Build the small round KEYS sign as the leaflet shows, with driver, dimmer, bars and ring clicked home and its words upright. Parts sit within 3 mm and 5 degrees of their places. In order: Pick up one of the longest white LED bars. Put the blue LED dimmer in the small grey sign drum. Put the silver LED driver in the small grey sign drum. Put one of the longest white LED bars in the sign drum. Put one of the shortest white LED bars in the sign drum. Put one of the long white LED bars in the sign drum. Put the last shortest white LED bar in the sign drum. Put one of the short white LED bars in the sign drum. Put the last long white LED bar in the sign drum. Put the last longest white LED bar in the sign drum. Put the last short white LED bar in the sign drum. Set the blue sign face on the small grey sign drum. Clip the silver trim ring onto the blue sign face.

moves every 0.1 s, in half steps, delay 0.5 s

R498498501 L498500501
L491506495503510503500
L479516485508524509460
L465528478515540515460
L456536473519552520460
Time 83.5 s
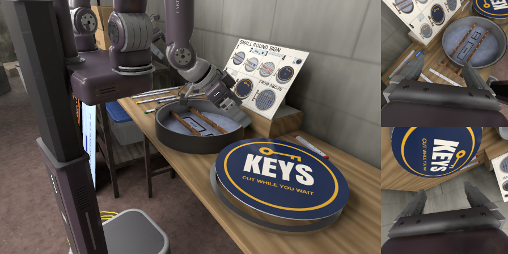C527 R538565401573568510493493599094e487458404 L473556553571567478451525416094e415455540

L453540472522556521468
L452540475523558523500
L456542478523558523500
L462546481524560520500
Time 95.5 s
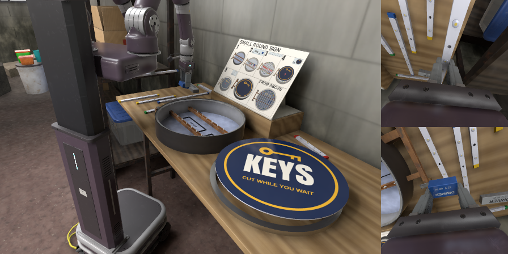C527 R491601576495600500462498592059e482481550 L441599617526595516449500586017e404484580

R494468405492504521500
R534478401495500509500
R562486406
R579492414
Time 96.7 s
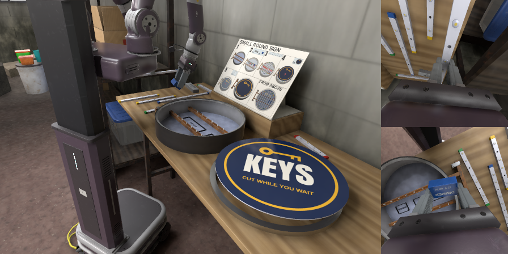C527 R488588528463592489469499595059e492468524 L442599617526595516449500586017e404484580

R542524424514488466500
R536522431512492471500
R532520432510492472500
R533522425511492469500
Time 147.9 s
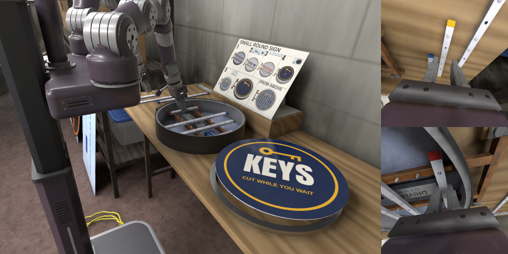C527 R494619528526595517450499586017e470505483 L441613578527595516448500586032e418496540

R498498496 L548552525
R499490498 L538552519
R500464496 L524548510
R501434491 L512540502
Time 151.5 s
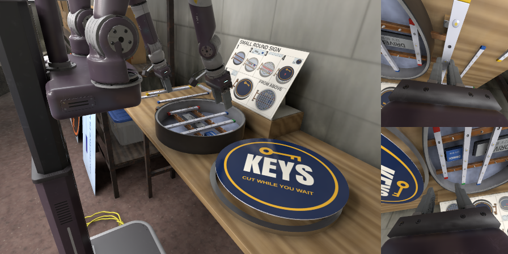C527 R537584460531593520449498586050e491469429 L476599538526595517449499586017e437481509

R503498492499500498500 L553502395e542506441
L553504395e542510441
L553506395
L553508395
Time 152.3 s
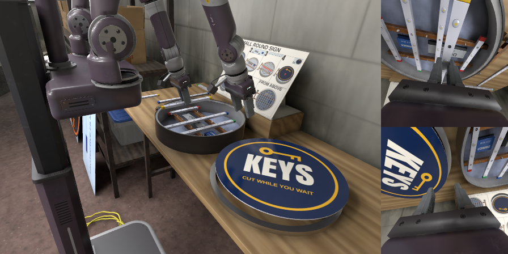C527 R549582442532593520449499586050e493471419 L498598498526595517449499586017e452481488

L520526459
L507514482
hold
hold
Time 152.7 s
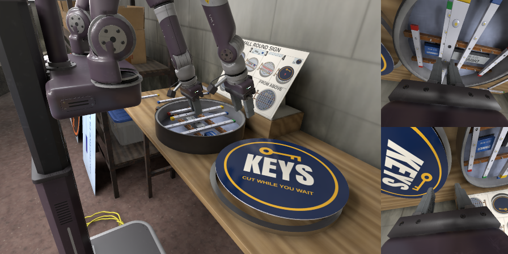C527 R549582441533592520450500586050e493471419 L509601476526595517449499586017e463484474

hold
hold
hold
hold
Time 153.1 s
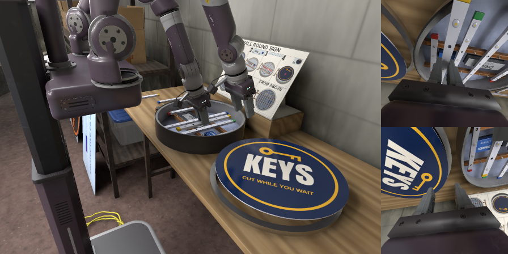C527 R549582441533592520450499586050e493470419 L515605466527595516450499586017e467490467

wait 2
R496496502 L496498502
R495496504 L495500504
R495498504
hold
R496498502
hold
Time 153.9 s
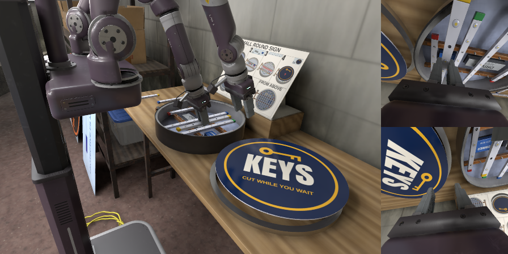C527 R549582442533593520449499586050e493471419 L515605466527595516450500587017e467490467

L502498504
L518502516
L534506529501498502500
L541512535
L537518530
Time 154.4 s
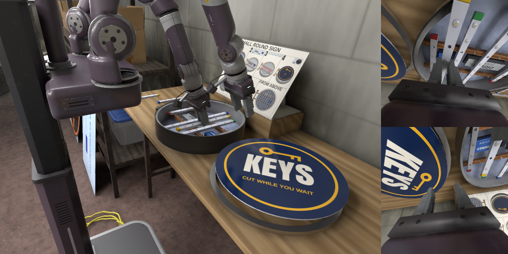C527 R549581442533592520449499586050e493470419 L514606467527595516450500587017e467490468

L521526519
L508532509e506536504
Re502500499 L499532503e501538502
L498526501
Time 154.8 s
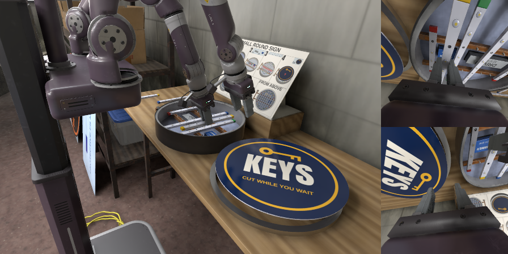C527 R549581442533592520449499586050e493470419 L520607470526595516449499586017e470491470

L497522499
L498520501
L498520501
L496518502
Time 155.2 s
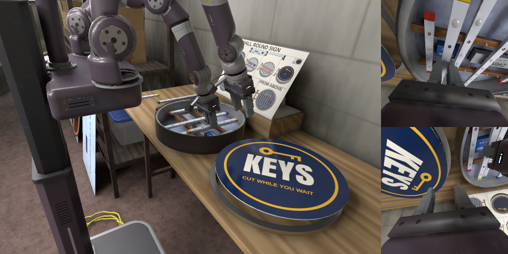C527 R549582442533592520449499586050e493470419 L524613474525595516449499586017e475497472

L496522502
L498520501
L498522501
hold
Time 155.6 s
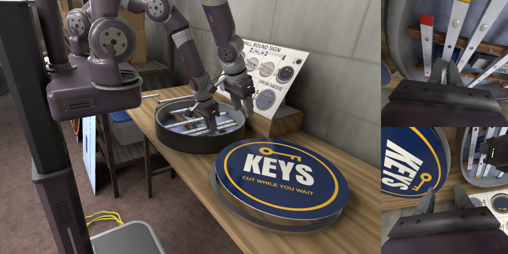C527 R549581442533593520450499586050e493470419 L524618474526595516449499586017e475503472

hold
L496510502
L496500502500500500510
L496498502
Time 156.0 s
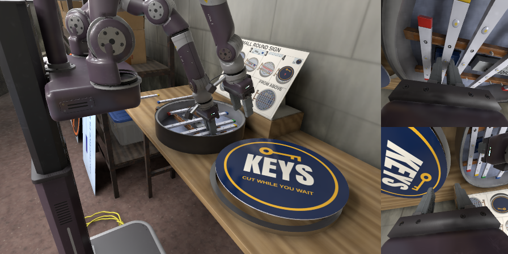C527 R548581442533592520449500586050e493470419 L524620474526595517449499586017e476505472

L498488501
L494460501
L491430504500498500500
L474416522500490500500
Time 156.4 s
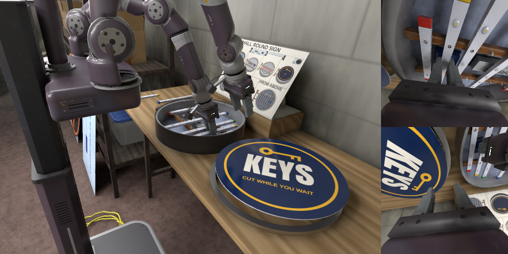C527 R548582442533592520449499586050e493470419 L524620474526595517449499586022e475505472

L452420544500482500523
L429442563500476500500
L415464575502470499500
L408482580502468499500
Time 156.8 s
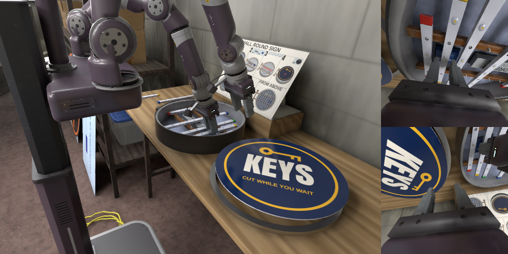C527 R549581442532593520449499586050e493470419 L524615474526595517449499586027e474502472

L407488583502466499500
L405492584502466499500
L408494580502468499500
L419496569502472499500
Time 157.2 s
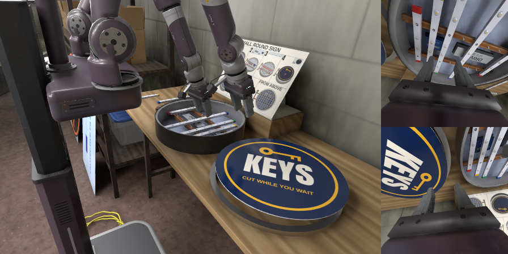C527 R549581442532593520449499586050e493470419 L513601484525595520438500578050e467486477

L436496555502478499500
L463498531503486501500
L485498511
hold
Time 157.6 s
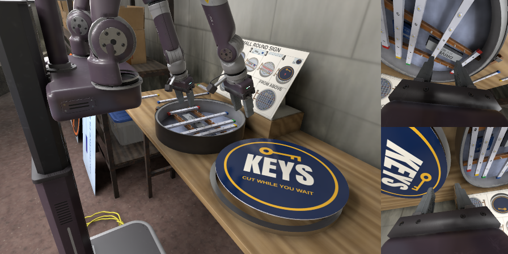C527 R549581442532593520449499586050e493470419 L494599500521594526421500562050e456481485

hold
B501500499
B507503494
B519508485
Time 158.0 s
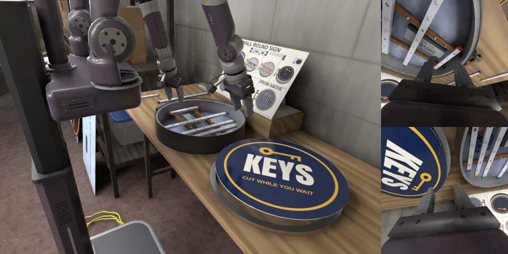C527 R548581442533592520449499586050e493470419 L484598510517594529414500551050e448480491

B532514474
B544518465
B552521459
B557523455
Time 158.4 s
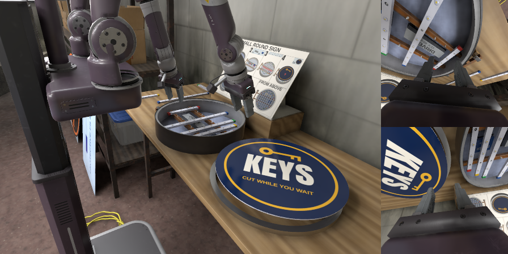C527 R549581442533592520450499586050e493470419 L484598510517594530414500551050e448479491

B557523454
B553521457
B545518463
B535514472
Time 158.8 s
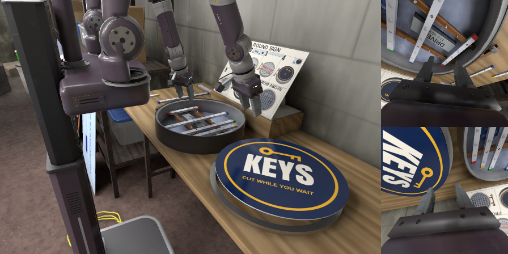C527 R558581443534592517457499590050e500470425 L499598516520594528418500558050e460480499

B522509482
B509503493
hold
hold
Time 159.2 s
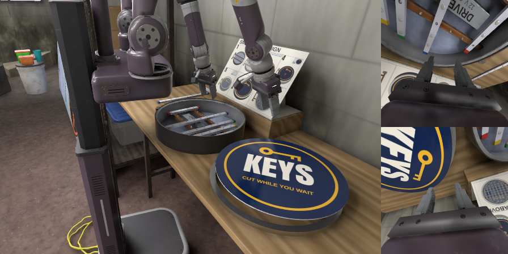C527 R574582445536593512469500595050e513470433 L525598525523594525426500568050e483479512

hold
hold
hold
hold
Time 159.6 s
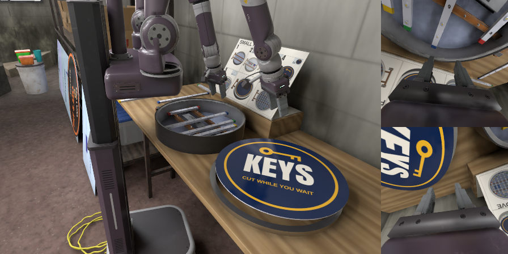C527 R579581445536593510473500596050e519470436 L534598527524594524430500571050e494479517

hold
hold
L496498500
hold
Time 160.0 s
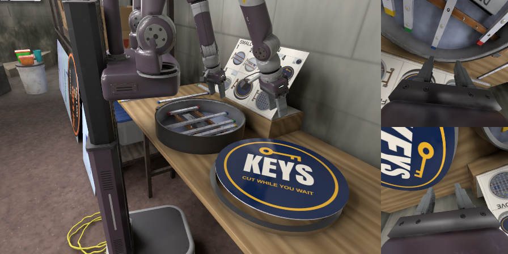C527 R579581444536593511473499596050e519470436 L533598526524594524429500571050e494479517

L493494514498492501500
L481486536496482502482
L468478557494472502500
L460472569493466503500
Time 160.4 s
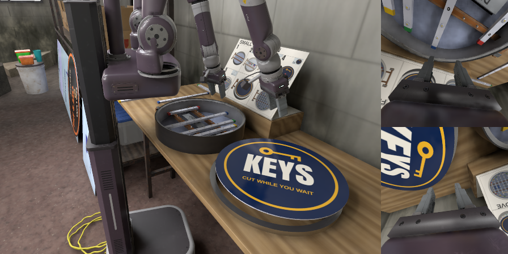C527 R579581444537592511473499596050e519470436 L533598526524594524430500571050e494479517

L458472574491464504500
L458472574491462504500
L460472574493462503500
L460470574493462505500
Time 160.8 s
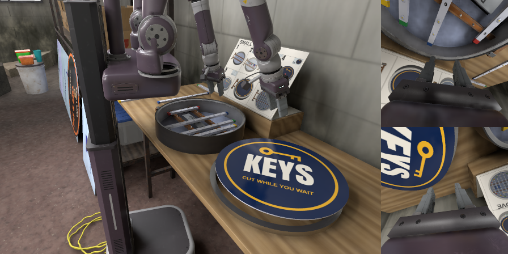C527 R579582444536593511473499596050e519470436 L531596531521595524424500565032e493478519

L458472574493462505500
L460476575493462505500
L462480579493462505500
L466482584495462504500
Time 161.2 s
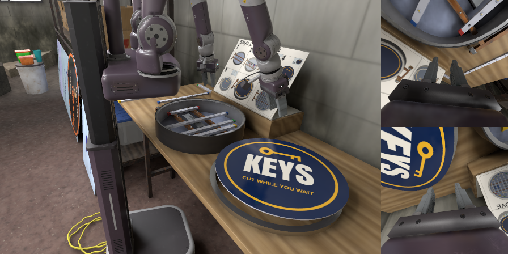C527 R579581444536592511473499596050e519470436 L522590548512597522408502539032e491469531

L467486590496462502500e491490565
L470490598498460501500
L474496602500460500500
L480504602501460502500
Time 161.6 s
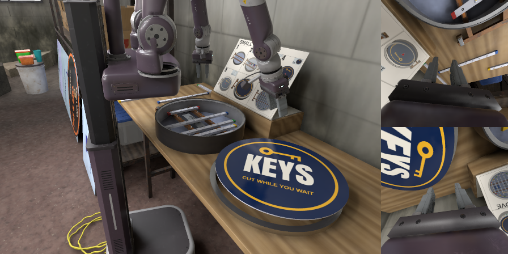C527 R579581444536592511473499596050e519470436 L515585561504598518401501516032e492463540

L496512597503464501500
L514522594503466501500
L532532586505474502500
L552544578510484504500
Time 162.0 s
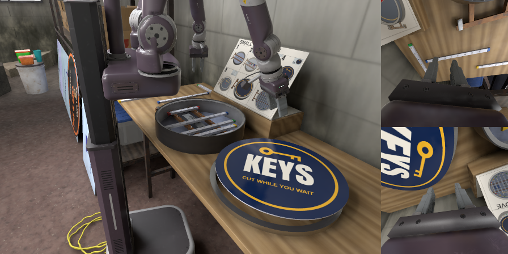C527 R579581444536592511473499596050e519470436 L509583580499599515401500488032e491460555

L567552567512490503500
L574556558512490503500
L578558552512492503500
L578558552512492503500
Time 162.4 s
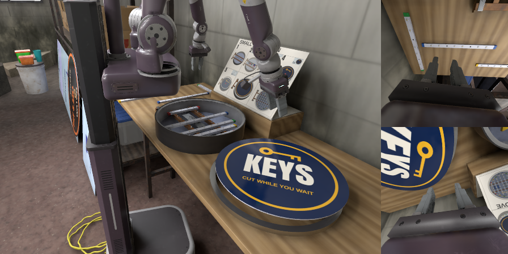C527 R579581445537592511473499596050e519470436 L509587600494599514407500463032e492466568

L572554546510492502500
L559544536510494502500
L540528522
L517510510
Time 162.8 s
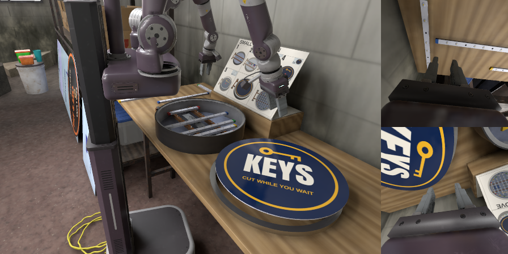C527 R579581445537592511473500596050e519470436 L523598614488597520411499455032e501482575

L504500500
L499498498502500499500
hold
hold
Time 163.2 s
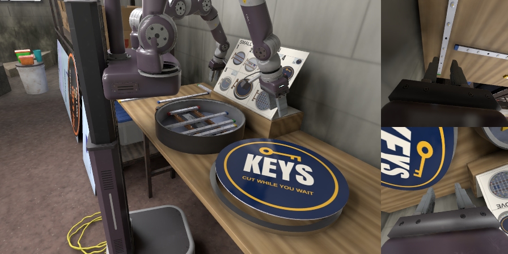C527 R579581445537592511473500596050e519470436 L537609623484595526413499450032e510502577

L493516505
L482542514
L477558518
L479562518
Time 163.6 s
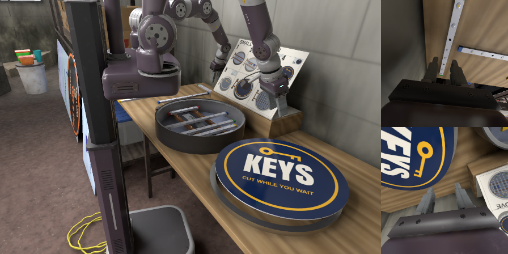C527 R579581445537592511473500596050e519470436 L538610624484595527413500450032e511505577

L486556513
L490542507
L494528502
L498516501
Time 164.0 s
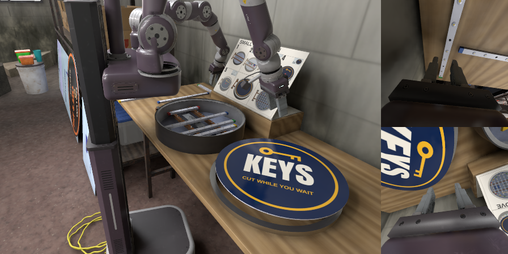C527 R579581444536592511473500596050e519470436 L536616626484595526413499450032e510509578

L500506500
L499502498502500499500
hold
L497498497500500500468
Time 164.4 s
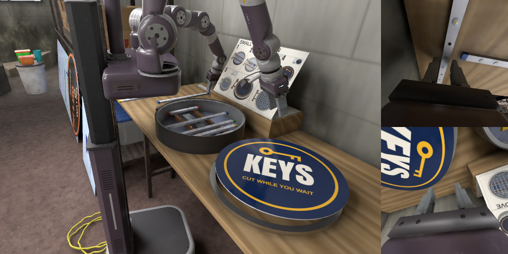C527 R579581445537592511473500596050e519470436 L534627628484595526413499450032e509520580

hold
L500498500
hold
hold
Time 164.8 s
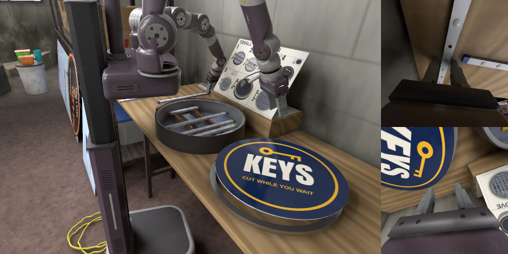C527 R579581445537592511473500596050e519470436 L534629629485595527413500450032e509523580

L497478497
L497448497
L487426490502508499500
L472422479500518500500
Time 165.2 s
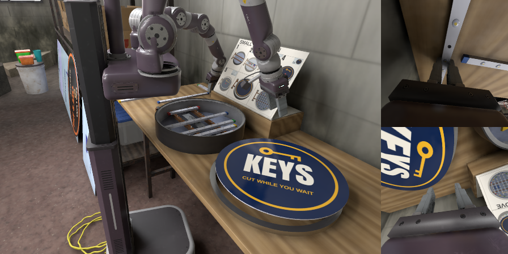C527 R579581445536593511473500596050e519470436 L534629629484595527413500450017e509523580

L459428470500528500500
L450438465500534500500
L446448460499538503500
L445456458499538503500
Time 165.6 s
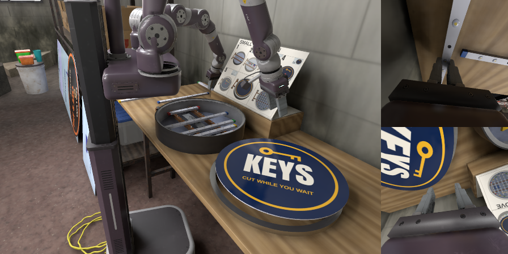C527 R579581445536593511473500596050e519470436 L533622629485595527413500451017e509518580

L446468460501538502500
L446478460501538502500
L445484458499538503500
L447486457498538501500
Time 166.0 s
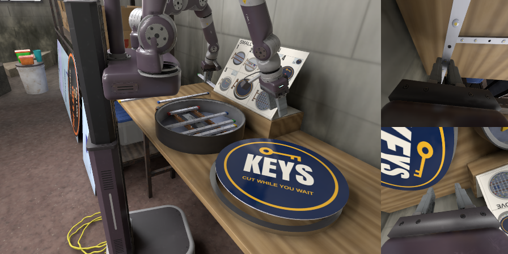C527 R579581445536593511473500596050e519470436 L525609622492595530404501471017e505497579

L445488458500538500500
L445490458500538500500
L445490458499536503500
L445490458499536503500
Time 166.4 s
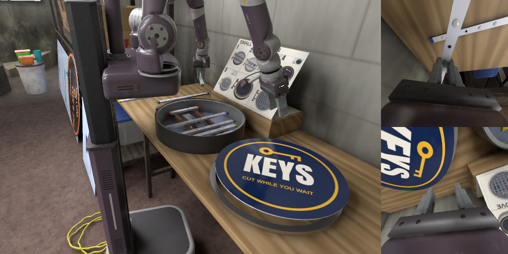C527 R579581445536593511473500596050e519470436 L514603614500595532400500499017e497485575

L451492462501534502500
L460494467500528500500
L473496477498518501500
L487498490
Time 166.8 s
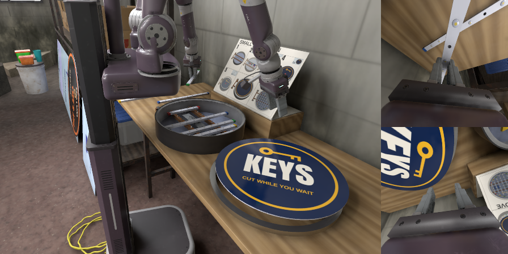C527 R579581445536593511473500596050e519470436 L503600606509595530404501527017e484482567

hold
hold
hold
L497498499502500499500
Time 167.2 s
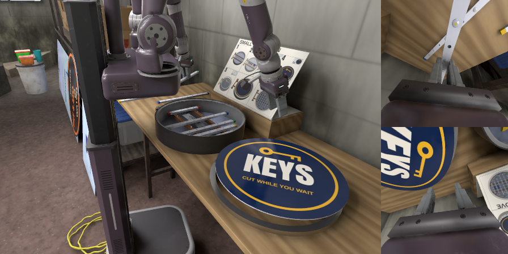C527 R579581444536592511473500596050e519470436 L494599598516595527413501549017e470481557

B499500499
B495497495
B486492487
B476487477
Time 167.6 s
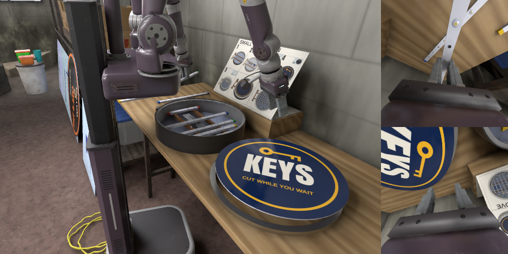C527 R579581445536593511473500596050e519470436 L494599598515595527413500549017e470481557

L494492492 B467482467
B459478460
B452474454
B446472448
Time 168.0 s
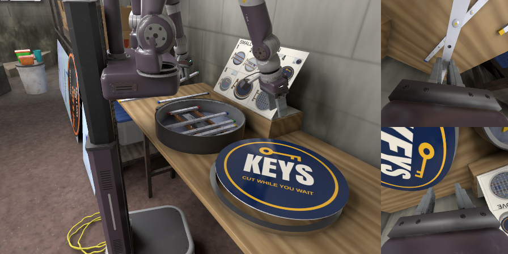C527 R578582443536593510474500597050e518470435 L494599597516595527413500550017e469482556

B442470444
B439469441
B439469441
B439470441
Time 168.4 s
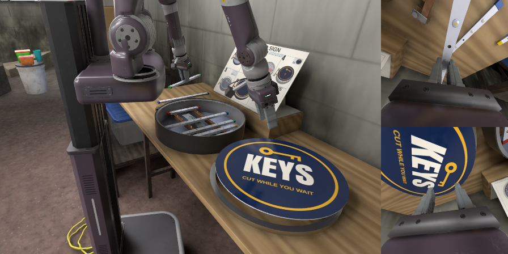C527 R561581418537593506484500599050e503470419 L493599580518595525419500558017e465481543

B442471444
B446472448
B452474454
B459478460
